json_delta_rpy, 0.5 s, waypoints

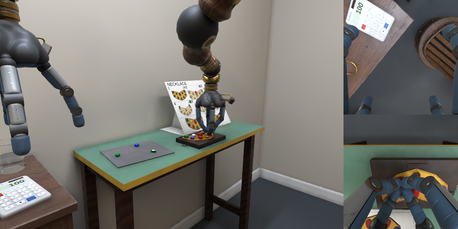R 657 -525 56, 0 -1 -100, 64 77 -1, 6, tips 0 -11 179, 14 0 179, 0 14 179, -13 1 180. L 469 219 223, 0 0 -100, 0 -100 0, 195, tips 0 110 179, 110 0 179, 0 -110 179, -110 0 179. Camera -4 240 323, 76 -62 -20, -63 -78 0

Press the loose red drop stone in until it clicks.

{"right": {"position": {"x": -0.3, "y": -0.3, "z": -9.7}, "grip": 0.00, "thumb": {"thumb_x": 0.0, "thumb_y": 7.0, "thumb_z": -1.1}, "index": {"index_x": -8.2, "index_y": -0.6, "index_z": -1.6}, "middle": {"middle_x": 0.1, "middle_y": -7.1, "middle_z": -1.4}, "ring": {"ring_x": 8.9, "ring_y": -0.7, "ring_z": -2.2}}, "left": {"position": {"x": 0.5, "y": 0.4, "z": -0.3}, "rotation": {"roll": 0.1, "pitch": 0.0, "yaw": 0.0}}}
